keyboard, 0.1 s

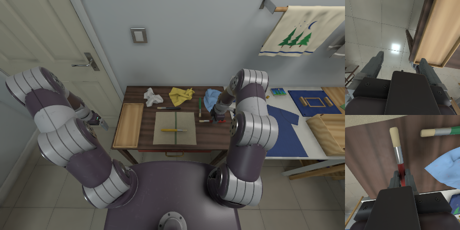R 278 779 453, 1 100 1, -1 -1 100, 17. L -436 709 364, 0 100 0, 100 0 0, 94. Base. Head 0 57. Camera 1618, 0 84 54, 100 0 0

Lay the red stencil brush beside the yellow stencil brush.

R> a18 r1 s2 x6
